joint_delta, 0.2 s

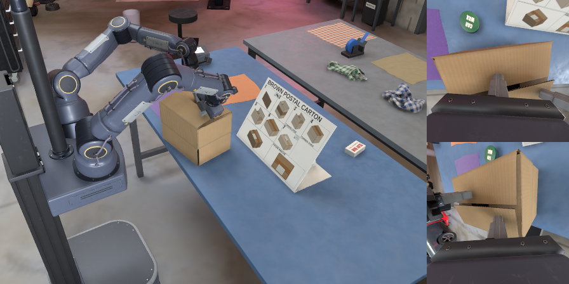R joints 14 36 17 91 7 55 -11, 507 -123 223, -1 58 -81, 11 -81 -58, 0. L joints 11 64 62 78 115 -74 -126, 549 0 210, 8 -22 -97, -5 -98 22, 0. Torso joints 569. Base. Camera -128 -1262 1083, 41 68 -61, 86 -51 1

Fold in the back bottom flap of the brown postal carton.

R502514498499498488494501 L500502499499501499499504 B500500500
